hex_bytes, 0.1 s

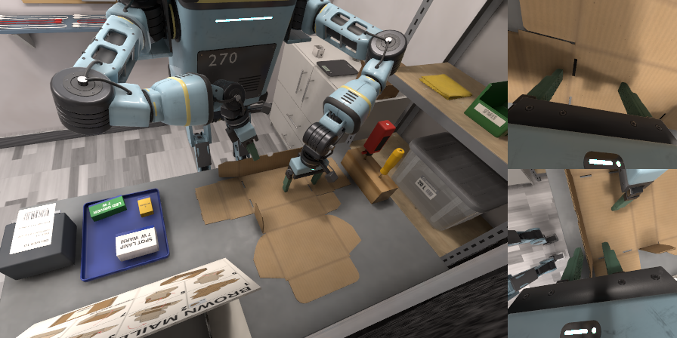R 65 568 544, 42 90 -8, 33 -24 -91, 35. L 234 658 503, 0 100 0, -93 0 -36, 100. Base. Camera 673, 9 76 64, 99 -12 0

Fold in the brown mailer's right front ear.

7787A07C7851752807FFC800800800800800800174800800800
